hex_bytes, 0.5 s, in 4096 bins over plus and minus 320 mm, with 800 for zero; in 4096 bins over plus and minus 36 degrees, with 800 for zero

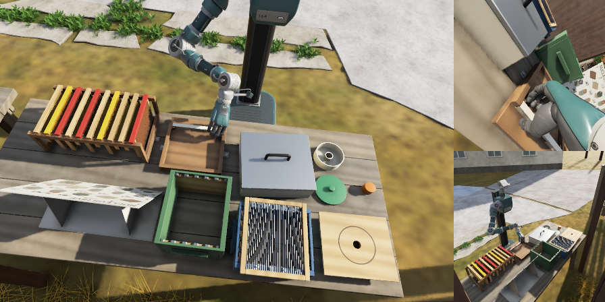R 8 1013 688, -31 95 0, 2 1 -100, 35, tips 15 22 124, 21 74 125, 4 71 125, -13 70 121, -28 70 109. Base. Camera 1052, 4 87 49, 100 -5 0

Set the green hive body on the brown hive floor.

7D67FE7838008008009EA8008008008007F880080080080080080680180080B800800800800
